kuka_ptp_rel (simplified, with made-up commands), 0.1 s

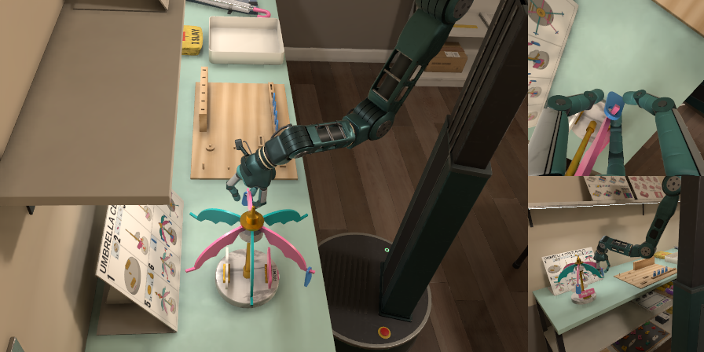R joints -46 17 89 -28 -67 -149, 456 291 152, 14 -4 -99, -96 -25 -13, 29, tips 0 -29 153, 18 10 152, -16 9 153. Torso joints 833. Base. Camera 316 1183 1183, 8 -69 -72, -98 -19 7

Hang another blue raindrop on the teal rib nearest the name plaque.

PTP_REL {A1 -0.12, A2 0.32, A3 2.32, A4 0.35, A5 -2.40, A6 -1.17}
GRIP(41.6)
SET_middle({middle_x -1.0, middle_y 0.2, middle_z 0.0})
